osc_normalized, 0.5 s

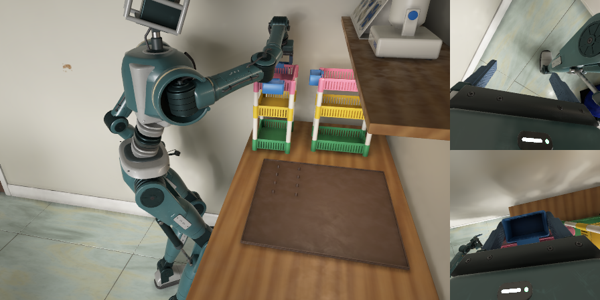R 587 137 1107, 26 36 -90, 82 -57 1, 81. L 75 338 497, 19 -6 -98, -19 -98 3, 110. Base. Camera -188 -1216 1554, 30 81 -50, 93 -36 -2

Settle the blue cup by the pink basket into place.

[0.001, 0.000, 0.102, 0.000, 0.000, 0.000, -0.40, 0.000, 0.000, 0.000, 0.000, 0.000, 0.000, -1.00, 0.000, 0.000, 0.000]
